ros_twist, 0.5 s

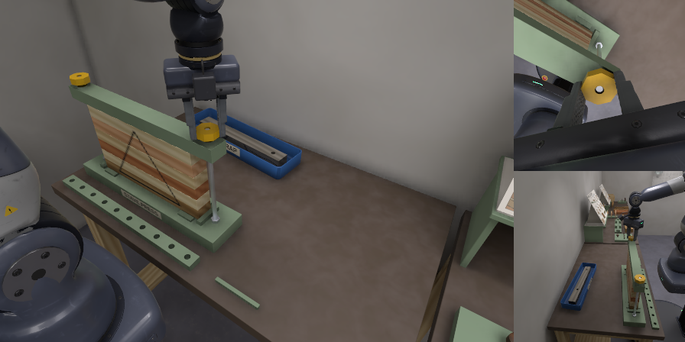R 372 -15 1065, 0 0 -100, 74 -67 0, 38. Base. Camera 26 -363 1363, 64 45 -62, 58 -81 2

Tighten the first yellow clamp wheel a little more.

twist: {linear: {x: -0.001, y: 0.000, z: -0.001}, angular: {x: 0.00, y: -0.02, z: -0.41}}
gripper: {position: 0.028}
cmd_vel: {linear: {x: 0.000, y: 0.000}, angular: {z: 0.000}}
